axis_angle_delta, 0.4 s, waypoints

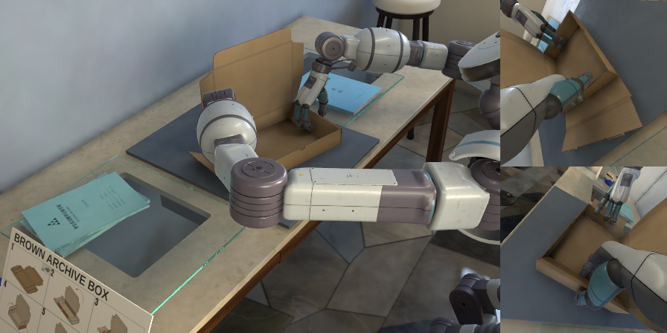R 769 -181 53, -4 -16 -99, 26 95 -17, 36, tips 21 30 153, 30 86 155, 6 88 155. L 864 176 67, 38 23 -90, 5 96 27, 0, tips 84 -118 99, 33 -100 130, 7 -106 137. Base. Camera -128 1264 1102, 51 -63 -59, -79 -61 -4

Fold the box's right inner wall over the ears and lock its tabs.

right position: -0.1 -0.6 -1.0; rotation: -0.95 0.32 0.02 4.5; gripper: 3.1; thumb: 0.0 0.6 0.0; index: 0.0 0.0 0.0; middle: 0.0 -0.1 0.0
left position: 0.0 0.2 -1.0; rotation: 0.97 -0.04 -0.23 1.9; thumb: 0.0 0.0 0.0; index: 0.2 -0.3 0.1; middle: 0.0 -0.1 0.1
base: 0.0 0.0 0.0
